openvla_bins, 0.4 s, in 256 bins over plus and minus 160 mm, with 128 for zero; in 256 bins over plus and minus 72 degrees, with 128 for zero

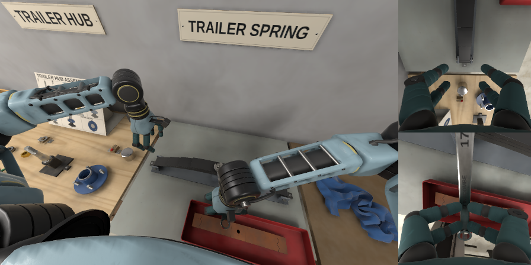R 78 243 433, 0 65 76, 100 0 0, 7, tips 19 -11 109, 19 12 108, -19 11 108, -19 -11 109. L -175 30 496, 0 65 76, -23 74 -63, 56, tips 19 36 131, 19 -36 131, -19 -36 131, -19 36 131. Base. Camera 607, 0 -65 -76

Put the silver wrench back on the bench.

123 127 130 128 130 131 0 128 128 128 128 128 128 128 128 128 128 128 128 128 128 128 128 128 128 130 128 128 128 128 128 128 128 128 128 128 128 128 128 128 128
